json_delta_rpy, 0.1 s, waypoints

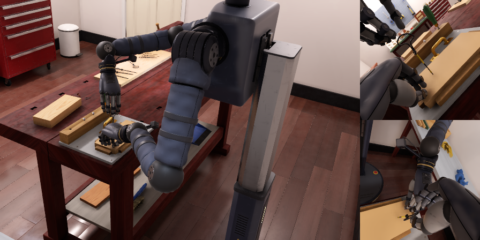R 458 52 162, 1 0 -100, -70 71 0, 29, tips 15 25 124, 21 69 126, 3 68 125, -12 69 122, -28 71 110. L 433 100 38, 36 -13 -92, -87 32 -38, 1, tips 15 -39 124, 21 -55 126, 4 -55 125, -12 -56 122, -28 -58 109. Base. Camera -295 1071 848, 36 -79 -50, -89 -46 7

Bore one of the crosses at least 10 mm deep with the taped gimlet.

{"right": {"position": {"x": 0.9, "y": -0.9, "z": -0.3}, "rotation": {"roll": 0.0, "pitch": 0.4, "yaw": 16.6}, "grip": 0.31, "thumb": {"thumb_x": -0.1, "thumb_y": -0.4, "thumb_z": 0.4}, "index": {"index_x": 0.3, "index_y": 0.0, "index_z": -0.4}, "middle": {"middle_x": 0.0, "middle_y": -0.1, "middle_z": 0.7}, "ring": {"ring_x": -0.1, "ring_y": -0.1, "ring_z": 0.1}, "little": {"little_x": 0.0, "little_y": -0.5, "little_z": 0.0}}, "left": {"position": {"x": -1.9, "y": 1.0, "z": -8.0}, "rotation": {"roll": 0.2, "pitch": 0.7, "yaw": 0.0}, "grip": 0.21, "thumb": {"thumb_x": 1.6, "thumb_y": 18.5, "thumb_z": 3.5}, "index": {"index_x": -0.1, "index_y": -0.1, "index_z": -0.4}, "middle": {"middle_x": 0.1, "middle_y": -0.1, "middle_z": -0.3}}}
